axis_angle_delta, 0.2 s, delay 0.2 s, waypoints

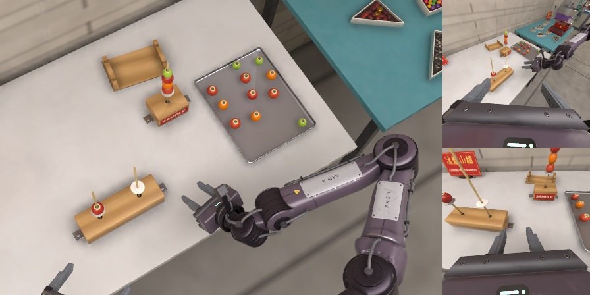R 500 -225 926, 81 -9 -58, -12 -99 0, 42. L 488 102 1174, 21 -81 -54, -95 -29 8, 110. Base. Camera 253 191 2405, 17 -35 -92, -78 -62 9

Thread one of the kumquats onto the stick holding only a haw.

right position: -1.7 -9.1 -2.0; rotation: -0.01 -0.01 -1.00 17.0
left position: 0.0 0.0 0.0; rotation: 0.21 -0.96 0.15 0.1
base: 0.1 0.0 0.0
